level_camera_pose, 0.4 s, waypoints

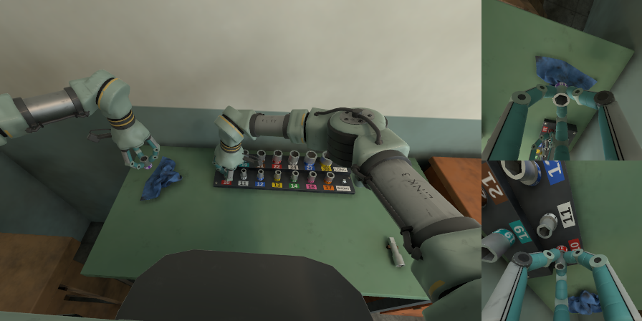R -44 605 439, -10 99 8, -77 -3 -64, 8, tips 0 -11 144, 6 8 142, -13 7 146. L -297 519 426, 0 100 0, -69 0 73, 19, tips 0 17 145, 15 -9 145, -16 -9 145. Base. Camera 645, 0 78 63, 100 0 0
R489651360490599508423497436008t500500500i500500500m500500500 L426630356500600500431500573019t500500500i500500500m500500500 B500500500

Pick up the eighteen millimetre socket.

R490651360490599508423498437002t500498500 L426629356500600500431500573005t499477487i473516481m530518477
